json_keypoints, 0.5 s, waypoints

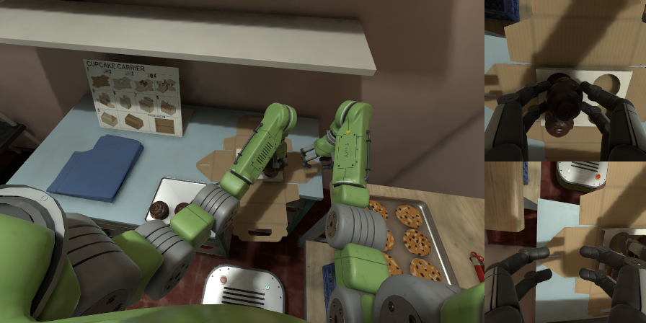R 548 -206 93, -2 14 -99, -14 98 14, 40, tips 18 -28 130, 18 28 131, -18 28 130, -18 -28 130. L 532 -38 73, -1 1 -100, -12 99 1, 44, tips 19 30 146, 18 -31 146, -18 -32 146, -18 31 146. Base. Head 8 57. Camera 104 8 747, 54 8 -84, 14 -99 0
{"right": {"points": [550.7, -222.0, 212.1, 552.4, -235.0, 89.1, 543.8, -176.2, 97.4], "thumb": [18.5, -28.4, 130.4], "index": [18.4, 27.7, 130.9], "middle": [-18.4, 28.0, 130.2], "ring": [-18.4, -28.0, 130.2]}, "left": {"points": [533.6, -39.0, 193.2, 528.6, -6.4, 73.4, 536.3, -70.4, 73.0], "thumb": [18.5, 29.7, 146.1], "index": [18.4, -30.8, 146.3], "middle": [-18.4, -31.8, 146.2], "ring": [-18.4, 31.0, 146.3]}, "base": [0.0, 0.0, 0.000], "head": [0.141, 0.995]}

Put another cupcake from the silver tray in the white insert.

{"right": {"points": [550.8, -222.1, 212.0, 552.5, -235.1, 89.0, 543.9, -176.2, 97.4], "thumb": [18.5, -28.2, 130.0], "index": [18.4, 28.3, 130.6], "middle": [-18.4, 28.3, 130.3], "ring": [-18.4, -28.3, 130.3]}, "left": {"points": [534.8, -49.3, 182.9, 531.3, -24.8, 62.8, 537.3, -74.1, 62.9], "thumb": [18.5, 28.0, 145.2], "index": [18.4, -27.4, 145.2], "middle": [-18.4, -27.4, 145.4], "ring": [-18.4, 25.8, 145.2]}}
